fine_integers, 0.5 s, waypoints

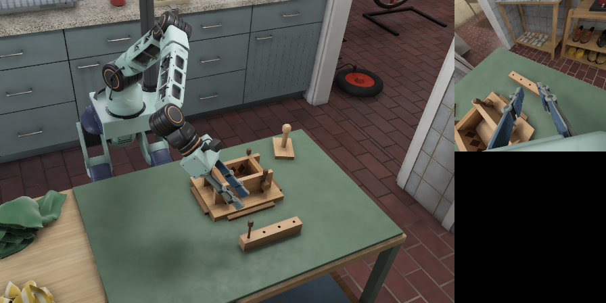R 723 117 170, 48 53 -70, 73 -68 -1, 36. Base. Camera 1457 -332 1017, -68 37 -63, 44 90 6
72283,11691,17007,-24131,-10499,-10184,3571,0,0,0

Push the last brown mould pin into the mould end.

75726,11984,15436,-24218,-10213,-10530,3571,-5,7,0
